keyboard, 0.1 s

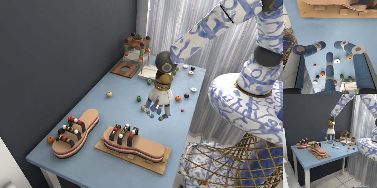R 101 599 575, -1 100 0, -62 0 78, 24, tips 0 -20 147, 17 10 147, -17 10 147. Base. Camera 1490, 4 65 76, 100 -6 0

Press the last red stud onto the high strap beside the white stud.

> d16 f7 w14
